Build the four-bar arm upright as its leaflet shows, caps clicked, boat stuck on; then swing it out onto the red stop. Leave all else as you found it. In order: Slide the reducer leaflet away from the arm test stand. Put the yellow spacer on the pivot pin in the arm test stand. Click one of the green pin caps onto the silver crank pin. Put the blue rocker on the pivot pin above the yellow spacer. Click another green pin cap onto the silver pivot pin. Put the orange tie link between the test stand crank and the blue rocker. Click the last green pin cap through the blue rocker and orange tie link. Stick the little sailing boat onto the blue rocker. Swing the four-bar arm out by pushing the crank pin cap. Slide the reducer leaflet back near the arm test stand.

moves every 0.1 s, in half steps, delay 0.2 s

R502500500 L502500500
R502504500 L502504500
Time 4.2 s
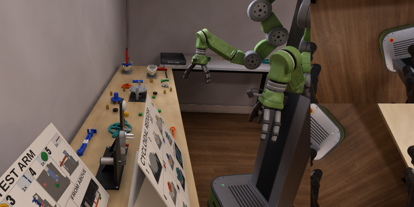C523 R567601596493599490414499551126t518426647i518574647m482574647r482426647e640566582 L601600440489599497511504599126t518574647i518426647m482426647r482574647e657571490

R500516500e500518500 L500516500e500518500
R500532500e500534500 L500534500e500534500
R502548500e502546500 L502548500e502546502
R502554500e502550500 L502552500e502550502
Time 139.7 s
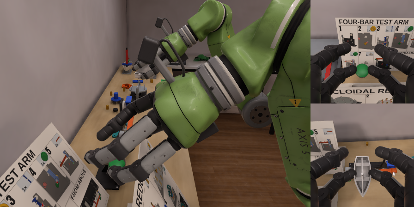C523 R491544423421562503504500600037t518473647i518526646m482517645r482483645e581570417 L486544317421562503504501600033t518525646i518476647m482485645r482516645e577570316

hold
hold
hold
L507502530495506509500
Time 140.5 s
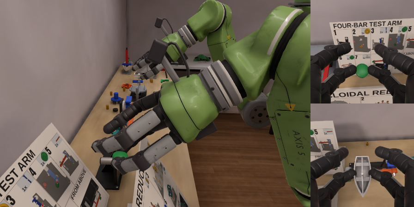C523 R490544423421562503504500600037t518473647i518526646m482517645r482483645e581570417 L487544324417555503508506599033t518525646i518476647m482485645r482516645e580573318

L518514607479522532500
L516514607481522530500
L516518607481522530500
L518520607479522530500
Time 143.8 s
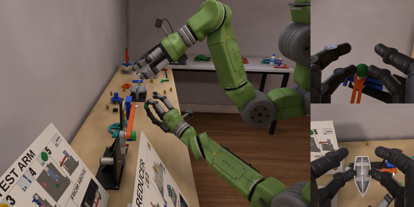C523 R490544424421562503504500600037t518473647i518526646m482517645r482483645e581570417 L499585454435475572501594534033t518525646i518476647m482485645r482516645e582597344

hold
L493500493
L483500488
L483498488
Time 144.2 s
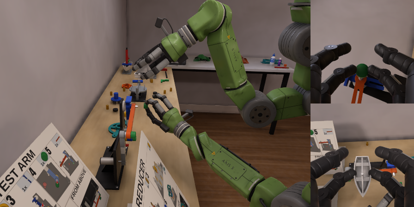C523 R491544423421562503504500600037t518473647i518526646m482517645r482483645e581570417 L499585454435475572501594534033t518525646i518476647m482485645r482516645e582597344

L487498489
hold
L500498496
hold
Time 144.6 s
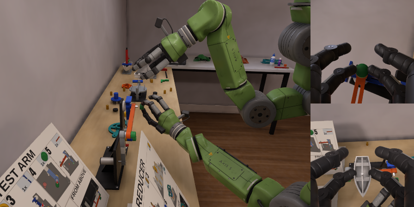C523 R490544423421562503504500600037t518473647i518526646m482517645r482483645e581570417 L495585451435475572501594534033t518525646i518476647m482485645r482516645e581597344

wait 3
L504498498
hold
hold
L502498498502500502500
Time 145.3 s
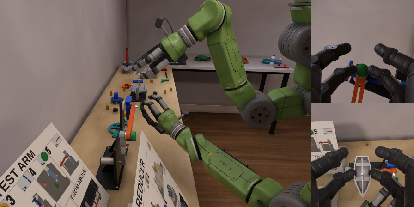C523 R490544423421562503504500600037t518473647i518526646m482517645r482483645e581570417 L495585451435475572501594534033t518525646i518476647m482485645r482516645e581597344

hold
hold
L500498498
L498498498500502500500
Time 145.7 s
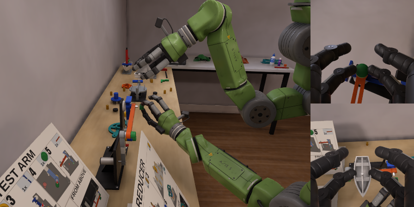C523 R491544423421562503504500600037t518473647i518526646m482517645r482483645e581570417 L495585451435474571500594535033t518525646i518476647m482485645r482516645e581597344

L496498498
L492498499
L490498499
L490498497
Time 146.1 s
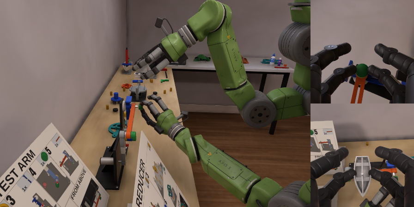C523 R491544423421562503504500600037t518473647i518526646m482517645r482483645e581570417 L494585452436474572501594535033t518525646i518476647m482485645r482516645e580596344

L494498497
L496498498
L496498498
L494498497
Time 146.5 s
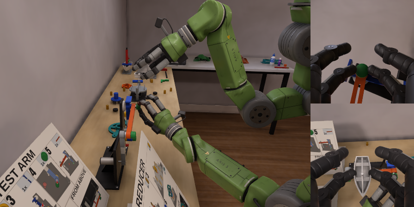C523 R490544423421562503504500600037t518473647i518526646m482517645r482483645e581570417 L492585452436474572501594535033t518525646i518476647m482485645r482516645e579596345

hold
hold
L500498498
hold
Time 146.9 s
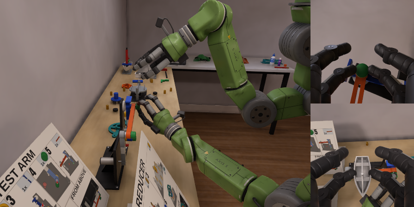C523 R491544424421562503504500600037t518473647i518526646m482517645r482483645e581570417 L492585452436474572500594535033t518525646i518476647m482485645r482516645e578595345

hold
hold
hold
hold
L498498496
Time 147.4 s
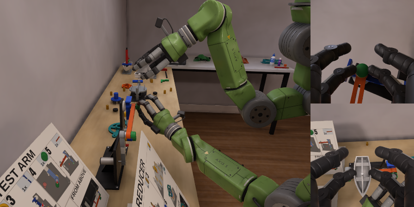C523 R491544423421562503504500600037t518473647i518526646m482517645r482483645e581570417 L492585452436474572501594535033t518525646i518476647m482485645r482516645e578595345

L496498496
L494498497
L492498497
L490498497
hold
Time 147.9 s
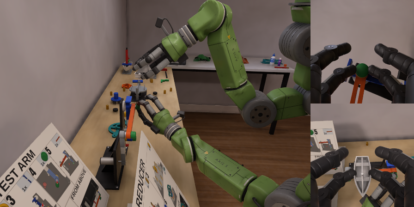C523 R491544424421562503504500600037t518473647i518526646m482517645r482483645e581570417 L491585452436474572501594535033t518525646i518476647m482485645r482516645e578595345

hold
Lm500513495r500487495
Lm500505499r500495499
Lm500499500r500501500
Lt500502500i500498500m500499500r500501500
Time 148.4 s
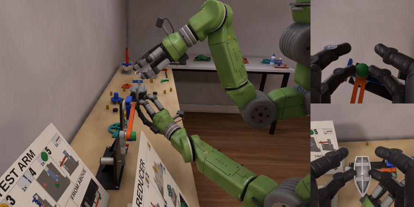C523 R491544423421562503504500600037t518473647i518526646m482517645r482483645e581570417 L491585452436474572500594535033t518525646i518476647m482484645r482517645e578595345

Lt500503500i500497500m500499500r500501500
Lt500504500i500496500m500498500r500502500
L504498500m500497500r500503500
Lt500501500r500503500
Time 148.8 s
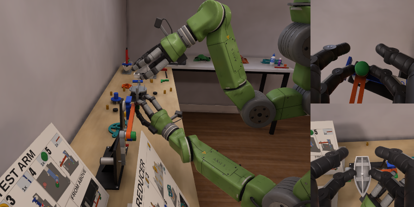C523 R490544423421562503503500600037t518473647i518526646m482517645r482483645e580570417 L489585451436474572501594535037t518527646i518474647m482482645r482518645e577595346

Lt500499500m500495500r500505500
Lm500493501r500506501
Lr500506501
hold
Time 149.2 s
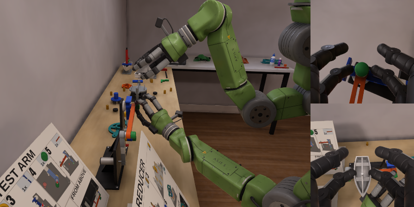C523 R491544423421562503504500600037t518473647i518526646m482517645r482483645e581570417 L490585452436474572501594535040t518528646i518472647m482478645r482523646e577595346

L508496497m500498500
L530496495m500498500
L547494490502498498500
L538486474506494495500
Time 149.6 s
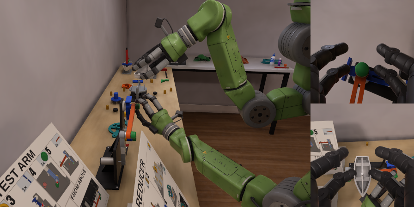C523 R490544423421562503504500600037t518473647i518526646m482517645r482483645e581570417 L491585451436474572501594535040t518528646i518472647m482473646r482527646e578595346

L517476462509492491500
L502474456509492489500
L497472450509490487500
L498466434514488483500
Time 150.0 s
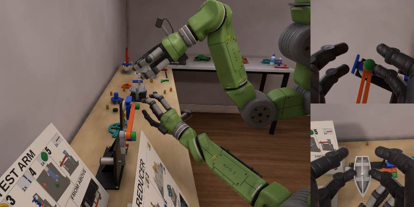C523 R491544423421562503503500600037t518473647i518526646m482517645r482483645e581570417 L496582446432474568504592539040t518528646i518472647m482472646r482527646e583598341

L499456420518484476500
L500450410518482474500
L499448406520482474500
L497450404520480474500
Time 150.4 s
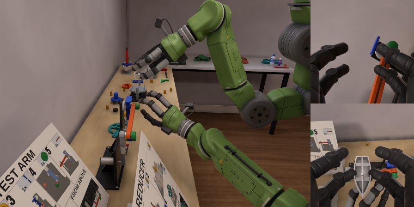C523 R490544423421562503503500600037t518473647i518526646m482517645r482483645e581570417 L495575431422479559513587548040t518528646i518472647m482472646r482527646e588598333

L493452404520480472500
L493454402521480472500e519488470
L495454402521480472500
L495456400520480472500
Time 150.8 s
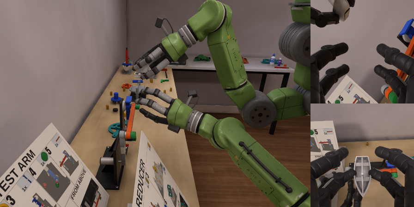C523 R491544423421562503503500600037t518473647i518526646m482517645r482483645e581570417 L494565411412488546522576562040t518528646i518472647m482472646r482527646e594593324

L495458400520478472500
L493462398521478472500
L493464398521478472500
L492466396521478470500
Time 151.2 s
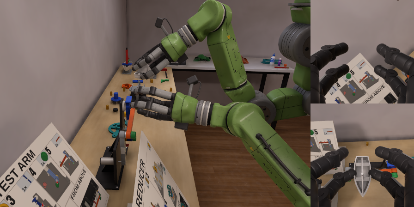C523 R491544423421562503503500600037t518473647i518526646m482517645r482483645e580570417 L492556390406502533527561575040t518528646i518472647m482472646r482527646e598590319

L492470394521478470500
L492472394521478470500
L494474394521476470500
L494476392521476470500
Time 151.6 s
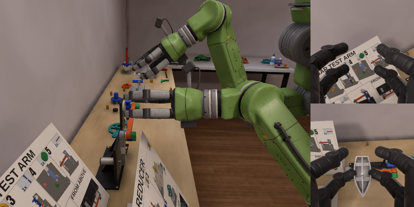C523 R490544423421562503503500600037t518473647i518526646m482517645r482483645e580570417 L490550368404518521527543586040t518528646i518472647m482472646r482527646e599585317

L492480392521476468500
L492482392521478468500
L492484392521478470500
L492486394521478470500e442468499
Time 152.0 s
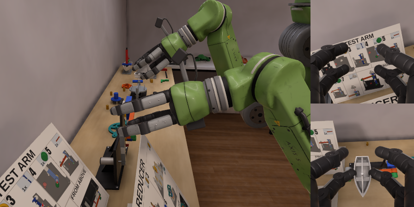C523 R491544423421562503503500600037t518473647i518526646m482517645r482483645e580570417 L488546346408537511521523595040t518528646i518472647m482472646r482527646e596579318

L492486396519478470500e425472493
L494488410516480474500e426474487
R502500500500502500500 L495490428514484479500e440476481
R499504506500516500500 L500494456509490487500e463484487
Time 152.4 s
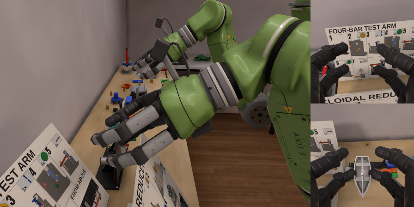C523 R491544423421562503503500600037t518473647i518526646m482517645r482483645e580570417 L486544324416555505509505599040t518528646i518472647m482472646r482527646e584573318

R493508515502532502500 L503496484e486492495
R488514523502548502500 Le496498500
R484520528502558502500
R481522530502564504500
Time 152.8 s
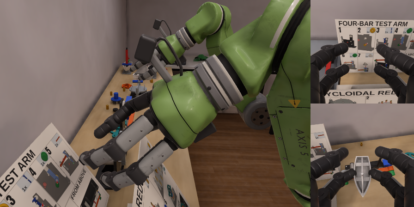C523 R489545426423561515519499598037t518473647i518526646m482517645r482483645e580571416 L485543316421561504504499600040t518528646i518472647m482472646r482527646e576570315

R479522530504566504500
R479520532504566504500
R479520532504566502500
R479522532502566502500
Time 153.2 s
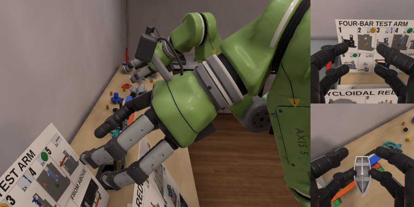C523 R485550433437560550561499579037t518473647i518526646m482517645r482483645e576570411 L485543316421561503504500600040t518528646i518472647m482472646r482527646e576570315

R477522532502566504500
R477522534504566504500
R477522534504566502500
R479524534502560502500
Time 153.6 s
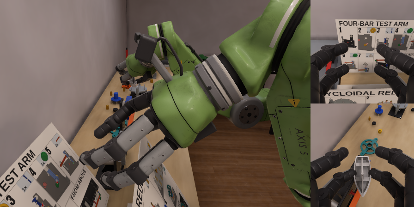C523 R481555441467558575591499541037t518473647i518526646m482517645r482483645e564565407 L485543316421561503504500600040t518528646i518472647m482472646r482527646e576570315

R483528532502552504500
R490536521502534502500
R499538512500514502500
R504526504
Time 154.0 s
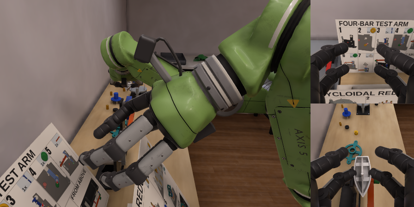C523 R477561448500556583600499500037t518473647i518526646m482517645r482483645e549556406 L485543316421561503504500600040t518528646i518472647m482472646r482527646e576570315

hold
hold
hold
hold
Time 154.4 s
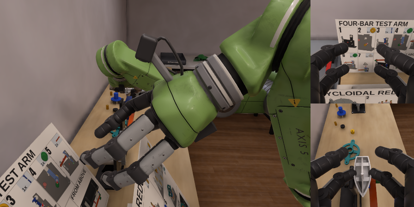C523 R477566449502556583600500497037t518473647i518526646m482517645r482483645e548557407 L486543316421561503504500600040t518528646i518472647m482472646r482527646e576570315

hold
L502500502
L502500504
hold
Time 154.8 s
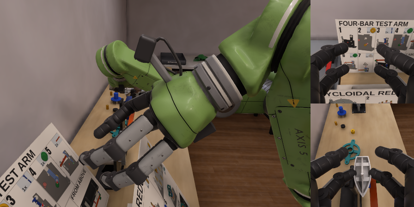C523 R477566449502556583600500498037t518473647i518526646m482517645r482483645e548557407 L485543316421561503504500600040t518528646i518472647m482472646r482527646e576570315

hold
R502500502
hold
R504504502498500500500
R506510503496498500500 L502498500
R507518505494498499500
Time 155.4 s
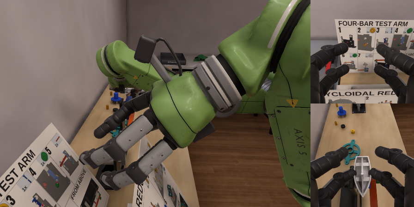C523 R477566449502556583600500498037t518473647i518526646m482517645r482483645e548557407 L485543316421561503504500600040t518528646i518472647m482472646r482527646e576570316

R505520506
R504518504498500500500
R502512504
R502508502
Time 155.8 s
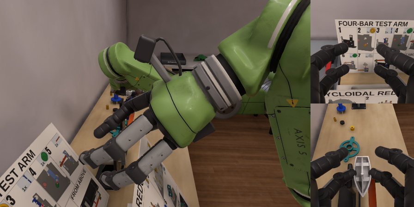C523 R478569450502558581600499498037t518473647i518526646m482517645r482483645e549559408 L485543316421561503504500600040t518528646i518472647m482472646r482527646e576570315

R502506502
R504506500
hold
hold
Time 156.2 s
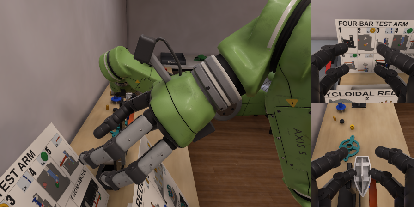C523 R478571450501559581600500498037t518473647i518526646m482517645r482483645e549560408 L485543316421561503504500600040t518528646i518472647m482472646r482527646e576570315

hold
R502500502
R502502502
hold
R502502500
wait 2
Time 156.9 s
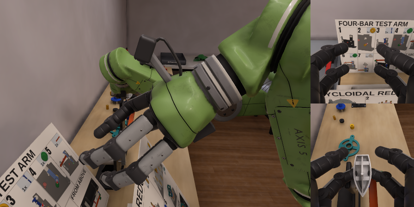C523 R478572450501559581600500499037t518473647i518526646m482516645r482484645e549561408 L485543316421561503504500600040t518528646i518472647m482472646r482527646e576570315

hold
Rm500492497r500508497
Rm500499500r500501500
Rt500499500i500501500m500501500r500499500
Rt500498500i500502500m500501500r500499500
Rt500497500i500503500m500502500r500498500
Rt500497500i500503500m500502500r500497500
Rt500499500i500501500m500502500r500498500
